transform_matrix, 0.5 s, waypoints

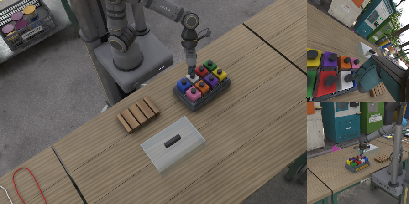R 366 148 127, 0 0 -100, 76 -65 0, 0, tips 19 38 68, 14 40 105, 5 37 63. Base. Camera 1025 -375 1285, -47 23 -85, 57 81 -10
matrix: 0.646 0.763 0.004 0.366 0.763 -0.646 -0.002 0.148 0.001 0.004 -1.000 0.127; gripper: 0.000; thumb: 0.019 0.038 0.068; index: 0.014 0.040 0.105; middle: 0.005 0.037 0.063
base: 0.000 0.000 0.000

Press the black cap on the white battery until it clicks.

matrix: 0.646 0.764 0.003 0.361 0.764 -0.646 -0.002 0.145 0.000 0.004 -1.000 0.097; thumb: 0.018 0.037 0.067
